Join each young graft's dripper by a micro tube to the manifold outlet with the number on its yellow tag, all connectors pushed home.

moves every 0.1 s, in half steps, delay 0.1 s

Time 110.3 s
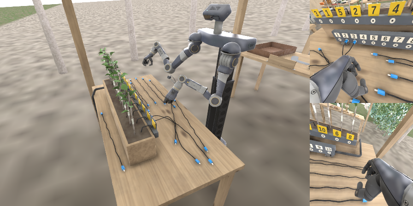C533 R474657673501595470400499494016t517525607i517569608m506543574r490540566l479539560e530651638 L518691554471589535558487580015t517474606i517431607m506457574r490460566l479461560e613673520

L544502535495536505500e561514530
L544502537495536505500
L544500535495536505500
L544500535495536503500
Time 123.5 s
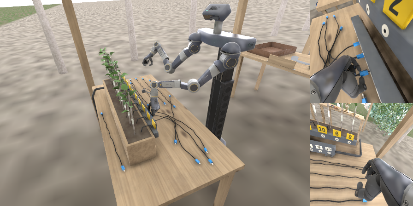C533 R473657673501595470400499494016t517525607i517569608m506543574r490540566l479539560e530651638 L481702524456589511455467583010t517471606i517434607m507457568r490458559l478459553e570650536

L514498503i500501500m500499504
Lm500499502r500500502l500500502
Lm500500502
Lr500500502
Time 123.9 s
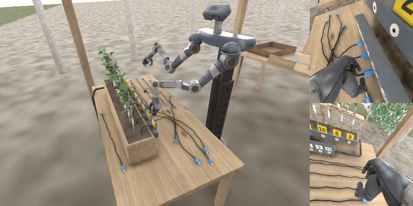C533 R473657673501595470400499494016t517525607i517569608m506543574r490540566l479539560e530651638 L483701525457589512453466582010t517471606i517434607m507456574r490459564l478460557e571651536

Lt500496500i500504500r500500503l501501502
Lt500495500
Li500505500
Li500505500l500500501
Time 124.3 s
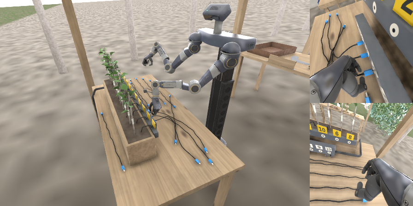C533 R473657673501595470400499494016t517525607i517569608m506543574r490540566l479539560e530651638 L483701525457589512453466582004t517467606i518439608m507457574r490459566l479461559e571651536

hold
Lt500499500i500504500
Lt500498500
hold
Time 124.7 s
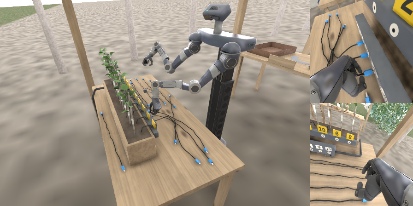C533 R473657673501595470400499494016t517525607i517569608m506543574r490540566l479539560e530651638 L483701525457589512453466582000t517465606i518443608m507457574r490459566l479461560e571651536

Lt500500499i500502499
Lt502493496i502509496m500500498r500500498l500499498
Lt500500499i500502499m499500500r500501500l501500500
L500498498t501493497i501507497m500500498r500500498l500500498
L497498495t501492496i501507496m500500497r500500497l501500497
